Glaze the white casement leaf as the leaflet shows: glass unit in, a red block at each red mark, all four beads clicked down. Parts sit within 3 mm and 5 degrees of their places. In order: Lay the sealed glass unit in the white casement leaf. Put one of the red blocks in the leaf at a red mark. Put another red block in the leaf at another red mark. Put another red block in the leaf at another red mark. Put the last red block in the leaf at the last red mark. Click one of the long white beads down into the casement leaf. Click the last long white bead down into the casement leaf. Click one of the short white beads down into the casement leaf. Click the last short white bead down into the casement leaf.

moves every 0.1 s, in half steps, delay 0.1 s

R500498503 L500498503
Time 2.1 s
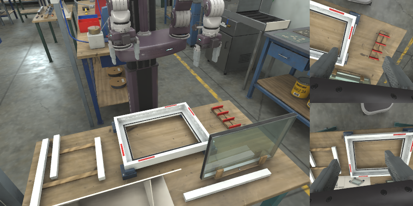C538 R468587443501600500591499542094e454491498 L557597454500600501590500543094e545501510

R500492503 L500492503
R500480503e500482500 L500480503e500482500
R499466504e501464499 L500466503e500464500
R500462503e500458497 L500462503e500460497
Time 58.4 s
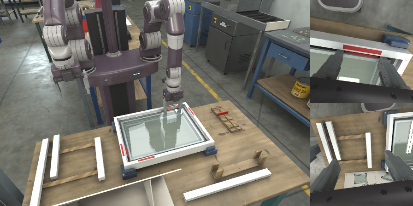C538 R421605403501600500592499539094e408509459 L522665452500600500595500531073e517538460

L508480491
L511478488
L512476487
L512476489
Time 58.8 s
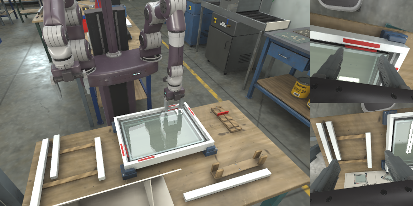C538 R421605403501600500592499539094e408509459 L523661450501600500595499531073e518535459

L538472494
L573466496
L599464498500500500509
L618470504500500500500
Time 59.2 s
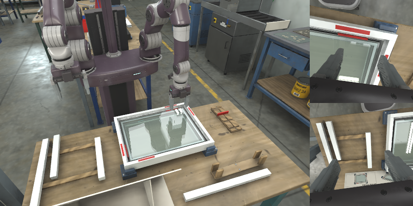C538 R421605403501600500592499539094e408509459 L532655447500600500595500531073e522531463

L629478509
L635492514
L634506519
L631520522
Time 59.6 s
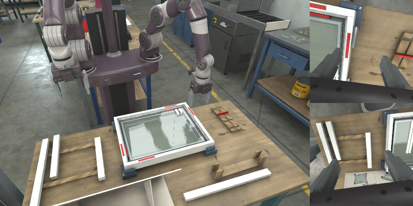C538 R421605403501600500592499539094e408509459 L558651448499600499595501531082e535532470

L629530522
L621542521
L603548517
L564546512
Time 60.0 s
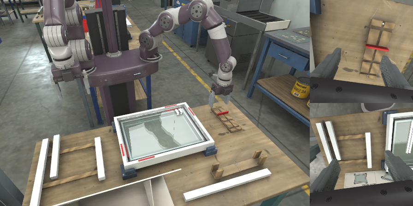C538 R421605403501600500592499539094e408509459 L585658452498600500595502531082e550544474

L530534508
L510516504
hold
hold
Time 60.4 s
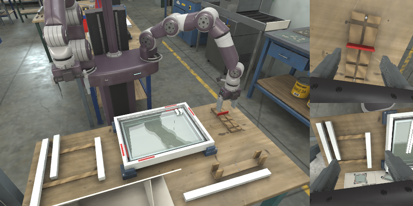C538 R421605403501600500592499539094e408509459 L594665454499600500595501531082e556553474

hold
L494520500
L493540499
L493542499500498500500
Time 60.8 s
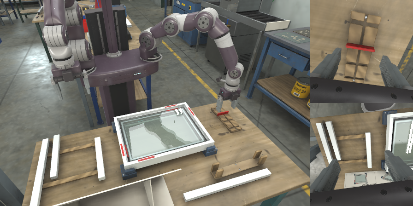C538 R421605403501600500592499539094e408509459 L594667454500600500595500531082e557554474

L494530500
L497514500
L499502501
hold
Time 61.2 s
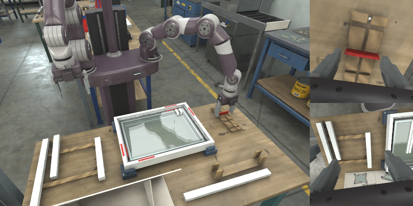C538 R421605403501600500592499539094e408509459 L593674453499600500595501532082e558560473

L499498501500500500460
L497498500500500500460
L497498500501500499460
L499498501500500500490
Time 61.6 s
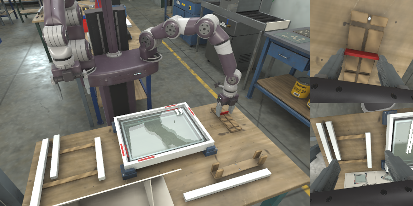C538 R421605403501600500592499539094e408509459 L593674453499600500595501532069e558560473

L499498501500500500490
L499498501499500499490
hold
L497498500500500500500
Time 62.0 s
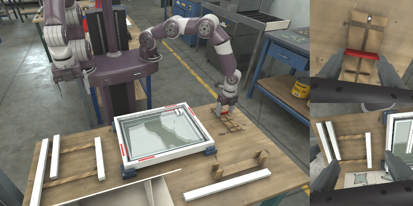C538 R421605403501600500592499539094e408509459 L594674453500600500595500532069e558560473

hold
L499498501
hold
hold
hold
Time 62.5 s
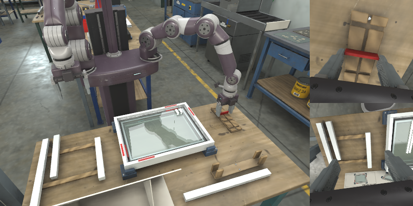C538 R421605403501600500592499539094e408509459 L593674453500600500595500532069e558560473

L497470500
L493440499500504500500
L467426495501522499500
L436428491503544497500
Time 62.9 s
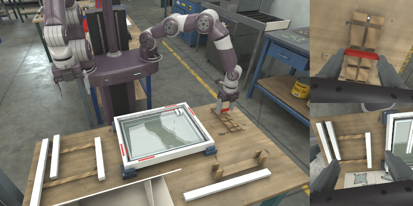C538 R421605403501600500592499539094e408509459 L592666453500600500596500529069e556555474

L411438485504562496500
L397450483504570496500
L401460484508570491500
L411468485512566484500
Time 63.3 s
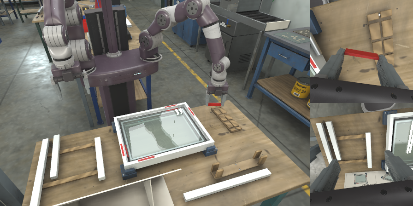C538 R421605403501600500592499539094e408509459 L574654450505600501599495484069e544539472

L421478486515562481500
L424486488517560481500
L419492486519566488500
L413496486520572496500
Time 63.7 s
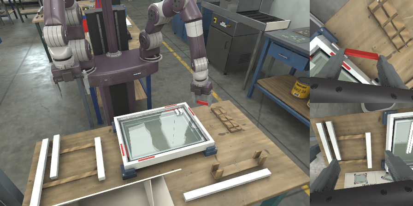C538 R421605403501600500592499539094e408509459 L557650447521598507579487440069e528531467

L420506487518572500500
L431518489517566502500
L456524495513550504500
L480524501507530504500
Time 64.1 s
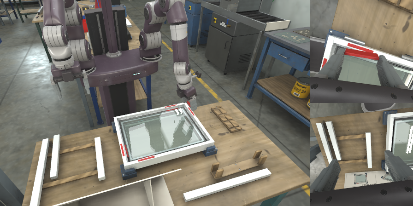C538 R421605403501600500592499539094e408509459 L542652444525596508540497408069e517531462

L494514500503514503500
L499504501
hold
hold
hold
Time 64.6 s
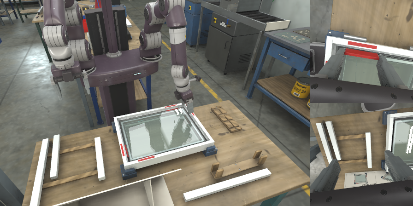C538 R421605403501600500592499539094e408509459 L541655444524597508531500405069e516533460

hold
Re500498500 Le492506515
Re500496500 Le489510525
Re500496500 Le487510526
Re501496499 L499496501e489510525
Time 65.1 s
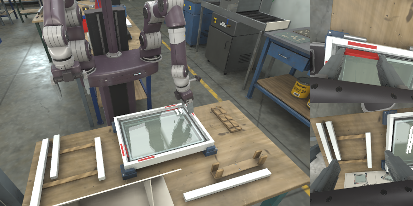C538 R421605403501600500592499539094e408509459 L541655444524597508531500405069e515534462

Re500496497 L499502501501500499500e488516519
Re501496499 L499516501501500493500e488526505
Re500496500 L500528500502500489500e487534494
L500528500504500487500
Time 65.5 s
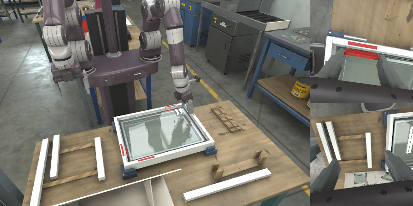C538 R421605403501600500592499539094e409508458 L540656444527596509531500405069e512538466

L499524501502500489500
L499518501
L497510500
L496504502
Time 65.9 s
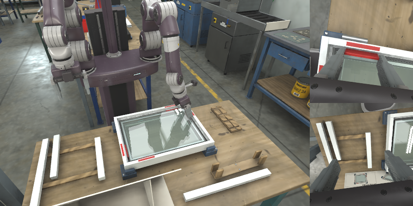C538 R421605403501600500592499539094e409508458 L541662444534594511531500405069e510545464

L494500500
L494500500500500503500
L497500500498500509500
L500500503493500523500
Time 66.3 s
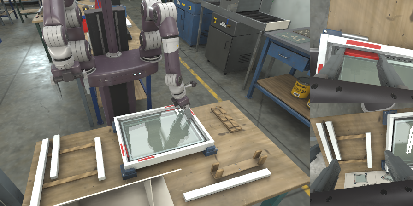C538 R421605403501600500592499539094e409508458 L540663443533594511531500405069e510545463

L503500506489500536500
L504502504488500537500
L506506503489500530500
L506508503491502522500
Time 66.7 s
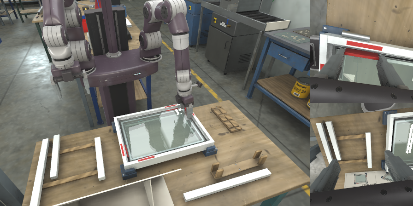C538 R421605403501600500592499539094e409508458 L540663444515599506531501405069e521540462

L504508501495502514500
L501504501497500506500
hold
hold
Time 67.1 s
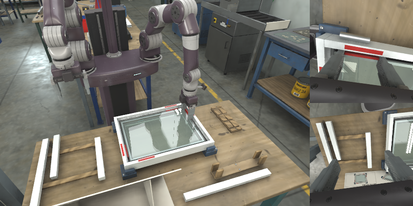C538 R421605403501600500592499539094e409508458 L540665444500600500531500405069e529541460

hold
hold
L501498499
hold
hold
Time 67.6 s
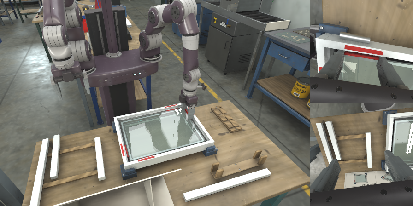C538 R421605403501600500592499539094e409508458 L540665444500600500531500405069e529541460

L501498501500500500510
L501498501500500500504
R496502502500500500460 L497496503
R476526503500500500460 L486474501
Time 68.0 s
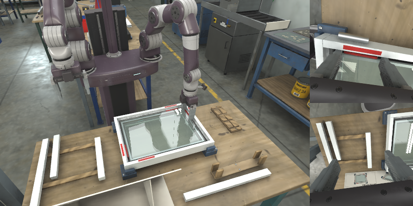C538 R421605403501600500592499539094e409508458 L541665443500600500531500405073e529541460

R452554502500502500462 L480450501500498500500
R429576501 L502432521500490500500
R418590501500504500500 L538426545500482500500
R414596500 L570442563500478500500
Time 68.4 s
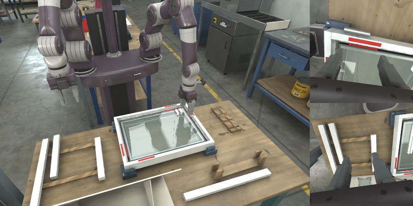C538 R412615403501600501592499538044e407510452 L540656445500600500534500406073e525533465

R412596502499504501500 L591464572500478500500
R412596499497504503500 L601490573500478500500
R412596496497504503500 L606510571501480499500
R411598495499504501500 L607520572503482500500
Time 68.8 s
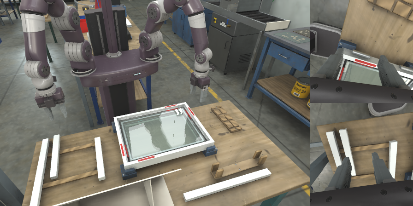C538 R394636402501600501594498535044e399518435 L557648458499600499549499413073e532528478

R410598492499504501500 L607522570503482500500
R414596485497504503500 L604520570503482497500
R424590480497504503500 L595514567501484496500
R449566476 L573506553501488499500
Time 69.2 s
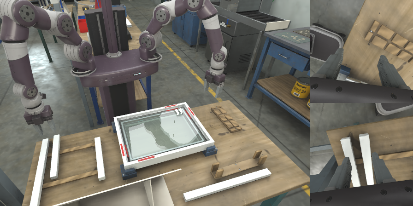C538 R375657399502600500595498532044e383534420 L579652472499600500560500420073e546535486

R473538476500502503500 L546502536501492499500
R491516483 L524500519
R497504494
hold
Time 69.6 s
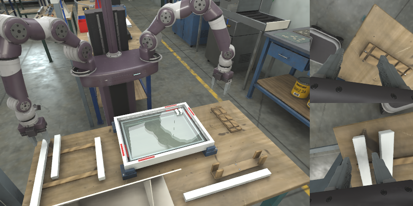C538 R368667395501600501595499531044e377544414 L590653479499600500565500424073e552539491

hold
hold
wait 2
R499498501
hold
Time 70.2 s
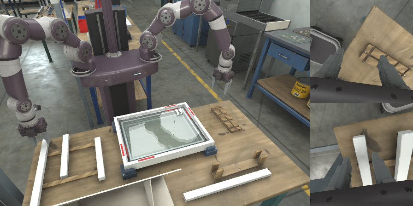C538 R368667394500600500595500531044e377544414 L590653480500600500565500424073e552539491

hold
R509498473
R518496441
R527496414500502500500 L500500500
R533498398
